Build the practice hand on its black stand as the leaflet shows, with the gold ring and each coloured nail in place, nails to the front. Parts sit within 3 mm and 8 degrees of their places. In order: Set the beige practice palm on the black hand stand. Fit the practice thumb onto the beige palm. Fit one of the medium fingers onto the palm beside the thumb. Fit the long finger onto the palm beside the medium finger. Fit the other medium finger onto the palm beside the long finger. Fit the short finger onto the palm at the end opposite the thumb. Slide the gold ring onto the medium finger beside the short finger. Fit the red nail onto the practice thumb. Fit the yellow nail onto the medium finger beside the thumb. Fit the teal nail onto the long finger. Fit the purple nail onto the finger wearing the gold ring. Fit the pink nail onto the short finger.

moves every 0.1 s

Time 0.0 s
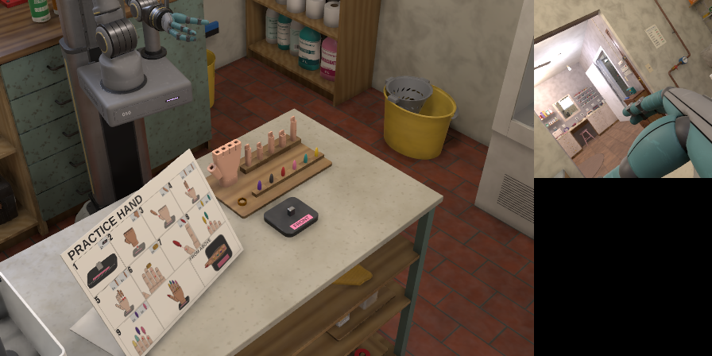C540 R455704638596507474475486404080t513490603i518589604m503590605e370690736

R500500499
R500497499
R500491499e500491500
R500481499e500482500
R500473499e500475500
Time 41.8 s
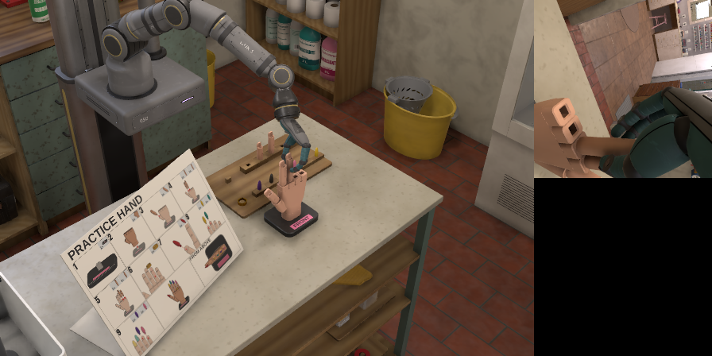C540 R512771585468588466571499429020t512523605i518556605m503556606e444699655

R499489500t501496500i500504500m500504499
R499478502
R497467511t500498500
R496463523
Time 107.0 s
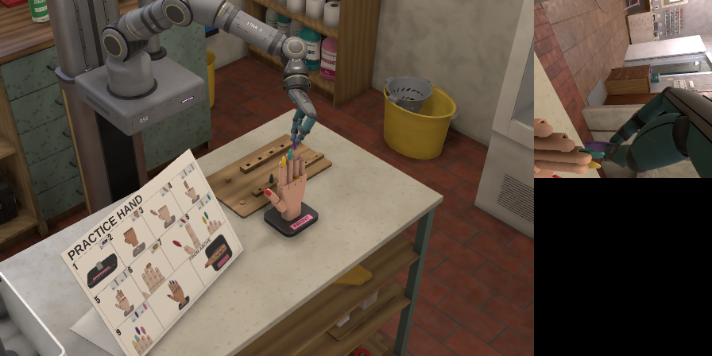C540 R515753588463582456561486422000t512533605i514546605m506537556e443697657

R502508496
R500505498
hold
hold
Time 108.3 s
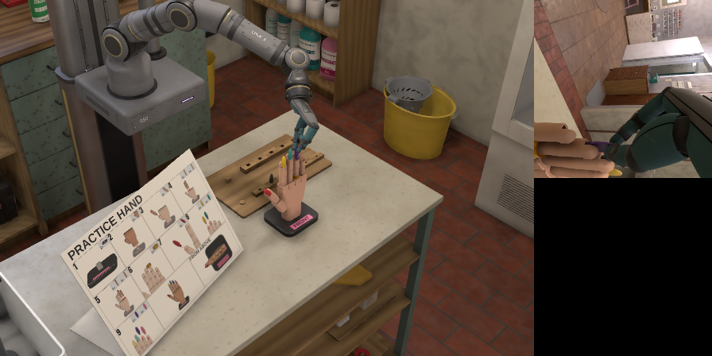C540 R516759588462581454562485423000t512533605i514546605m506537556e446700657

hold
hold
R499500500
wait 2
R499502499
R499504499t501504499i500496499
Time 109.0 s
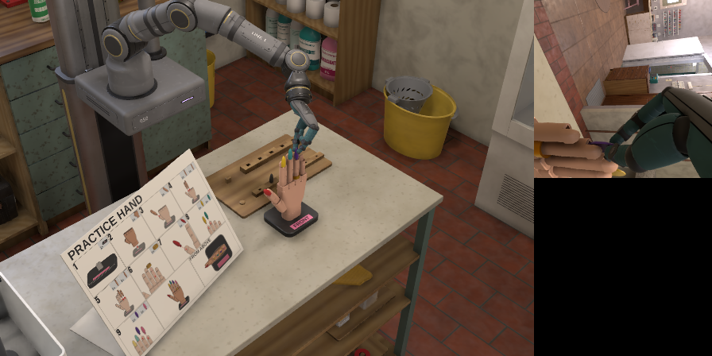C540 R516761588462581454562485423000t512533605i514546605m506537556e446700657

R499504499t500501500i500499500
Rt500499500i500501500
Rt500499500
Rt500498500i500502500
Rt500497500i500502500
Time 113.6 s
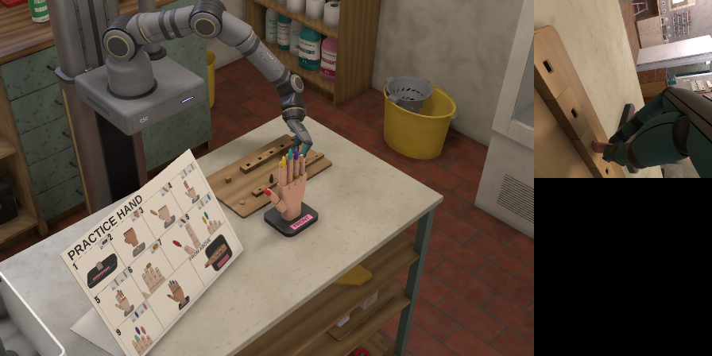C540 R517805633468586460561486422000t513533606i514546606m506536562e458713671

Rt501506497i501493497m500500498
R499498499m500500497
R500489499
R500477498m500500497
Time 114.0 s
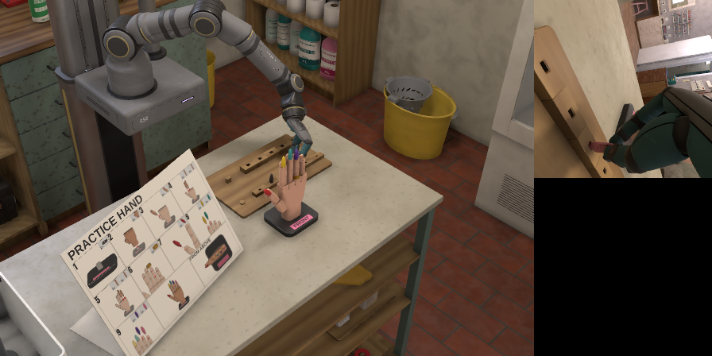C540 R517805633468586460561486422000t513532605i514545605m506536559e457712671

R500461493
R500450487
R500443478i501495498m500500498
R501442469
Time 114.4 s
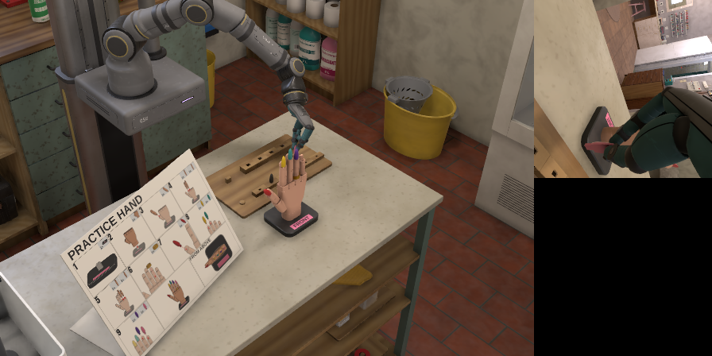C540 R518787629468586460561486422000t513532605i514545605m506537557e453703670

R502445461
R502448455
R502451451
R502452449
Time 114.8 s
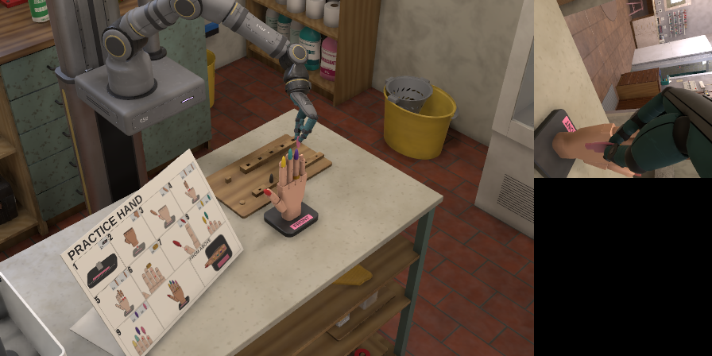C540 R518772616468586460561487422000t513533604i514546605m506536556e447696665

R502454448
R502457448
R502467452
R501480459
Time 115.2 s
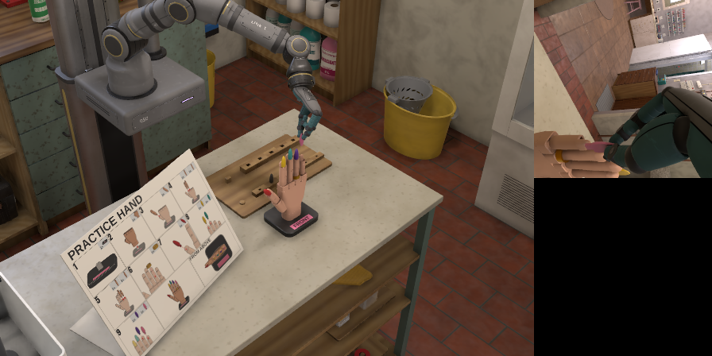C540 R519756597468586460561487422000t513533604i514546605m506536556e445696660

R501497473
R500510485e502510490
R500513494
hold
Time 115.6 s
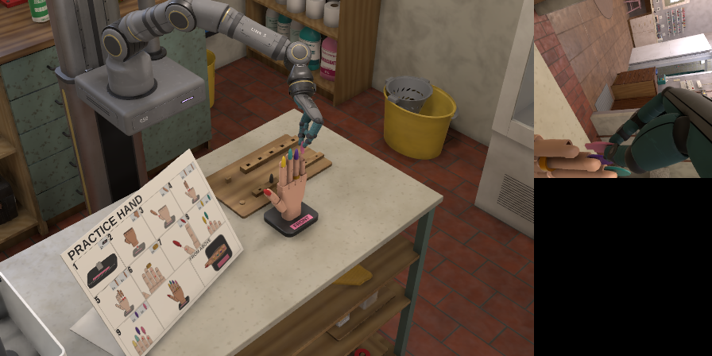C540 R520758591468586460561487422000t513533604i514546605m506536556e445700656

hold
hold
hold
R499502500498501500500
R499505500497502500500
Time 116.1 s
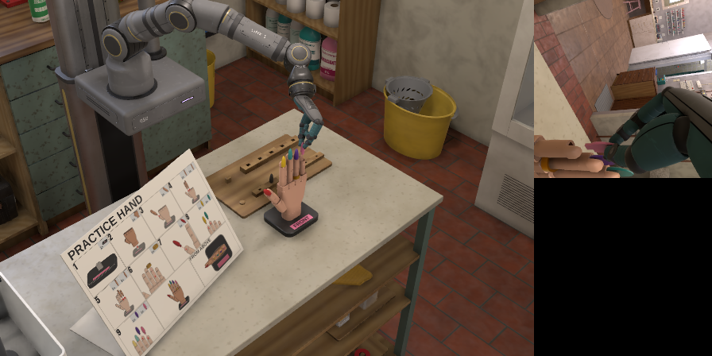C540 R520759591468586460561486422000t513533604i514546605m506536556e446700656

R499508501497503500500
R500510501
R500511501
R499511500
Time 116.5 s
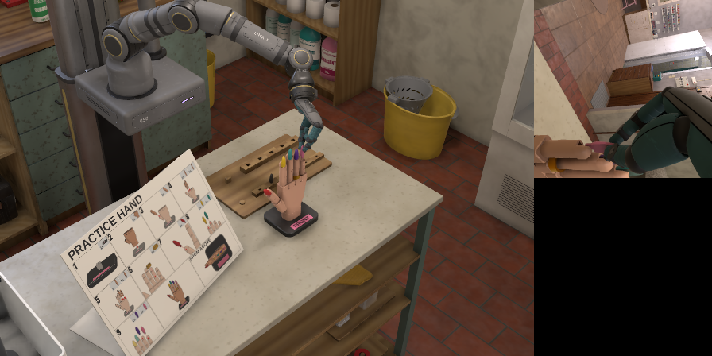C540 R520762592467584458559484421000t513533604i514546605m506536556e447702657

R499508499
R499504499
hold
hold
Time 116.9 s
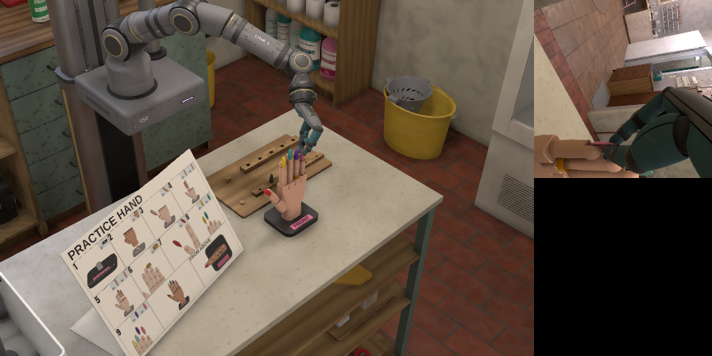C540 R520764592467584458559484421000t513533604i514546605m506536556e448703656

R499502500
R499504500t501504499i500496499
Rt500502500i500499500
R500502499t500499500i500501500
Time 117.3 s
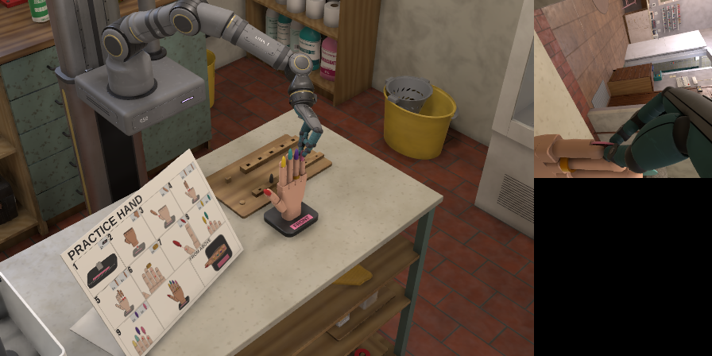C540 R520765592467584458559484421000t513532605i514546606m506536556e448703656

Rt500499500
Rt500498500i500502500
Rt500497500i500502500
Rt500496500i500504500
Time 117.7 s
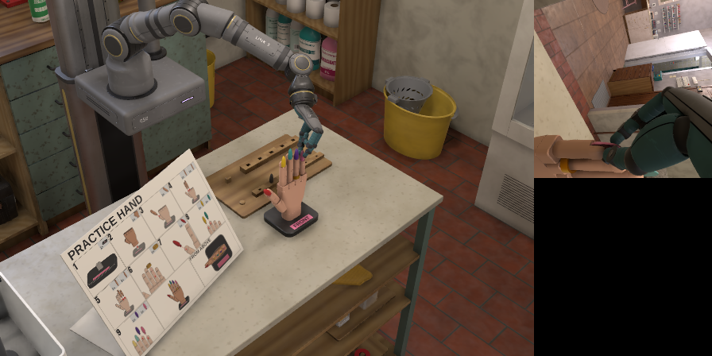C540 R520766592467584458559484421000t513530605i514548606m506536556e448703656

Rm500500501
Ri499502500m500499503
Ri499501500
R499498500t500498500i499502500m500499503
R499491500t500493500i499507500
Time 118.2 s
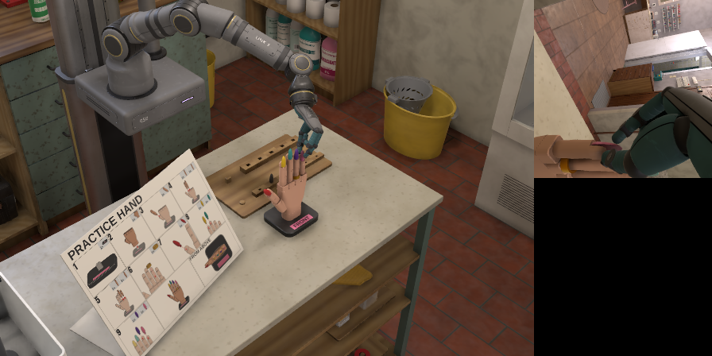C540 R520766592467584458559484421004t512527605i513551606m506535559e448703656

R499481501t500488500i499512500m500500502
R498467505t500484500i500516500
R497457512t500486500i500513500
R495454526m499501502
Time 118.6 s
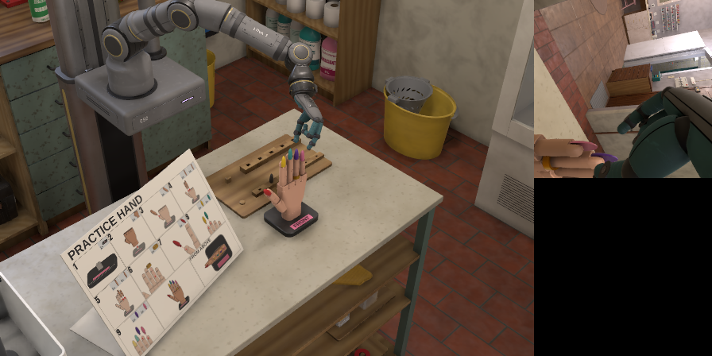C540 R520759593467584458559484421023t512514605i512565606m506535561e446699658

R494457539500500499500
R492467548
R491477549500501499500
R493491540
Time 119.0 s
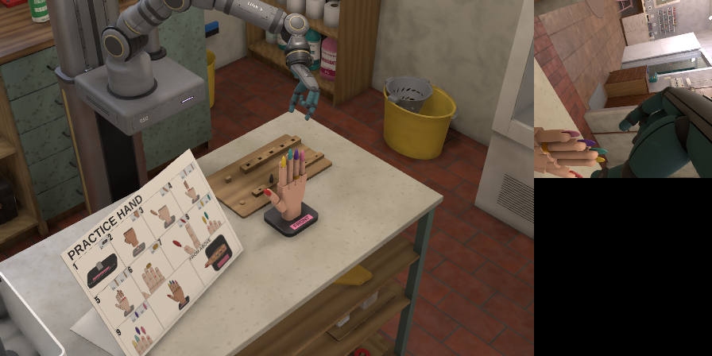C540 R517744608468585458559483421033t512508605i512570606m505536562e440689665

R495502527
R497506514
hold
hold
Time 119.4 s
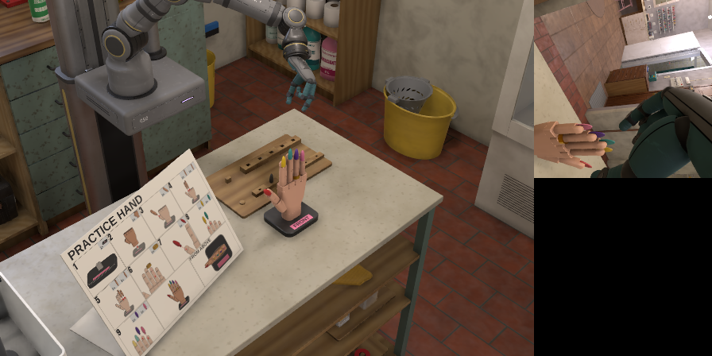C540 R516745615468585458558483421033t512508605i512570606m505536562e439687668

hold
hold
hold
hold
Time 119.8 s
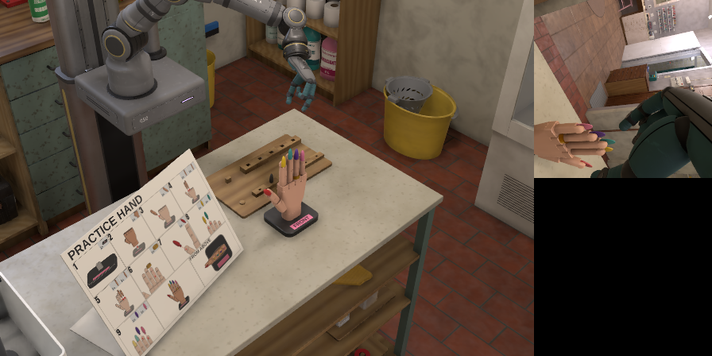C540 R516745615468585458558483420033t512508605i512570606m505536562e439687668

hold
hold
hold
